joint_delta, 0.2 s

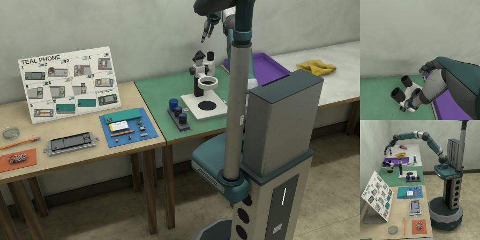R joints 29 32 66 45 30, 680 -306 259, 19 24 -95, 61 -79 -7, 84, tips 15 -3 124, 21 96 126, 4 96 125. Torso joints 509. Base. Camera -702 820 947, 68 -47 -56, -58 -81 -2

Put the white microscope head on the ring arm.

R511568424503589499t500499500i500500500m500500500 B500500500
